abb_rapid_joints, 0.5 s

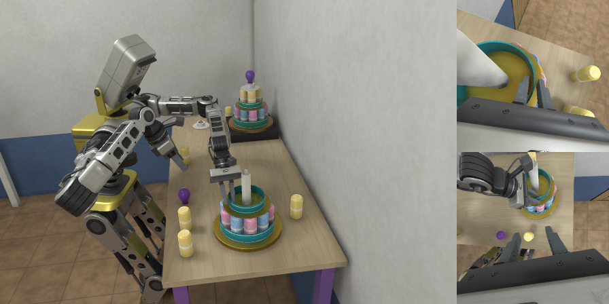R joints 111 74 -70 135 -74 90 37, 338 -216 1123, 42 23 -88, 47 -88 0, 51. L joints 91 3 -98 79 -91 46 8, 482 -168 941, 20 -55 -81, -94 -35 0, 18. Torso joints 391. Base. Camera 651 -1176 1707, -14 86 -48, 99 14 -5
T_ROB_R: MoveAbsJ [111.1,73.7,-70.4,135.0,-73.9,90.0,37.4], vmax, fine, tool0;
T_ROB_R: g_MoveTo 50.9;
T_ROB_L: MoveAbsJ [91.3,3.0,-98.3,78.6,-91.5,46.5,7.6], vmax, fine, tool0;
T_ROB_L: g_MoveTo 17.5;
Set_torso [390.8];
Set_base [0.0,0.0,0.0];

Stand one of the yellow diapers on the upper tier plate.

T_ROB_L: MoveAbsJ [93.4,3.5,-96.6,79.2,-89.6,48.7,7.3], vmax, fine, tool0;
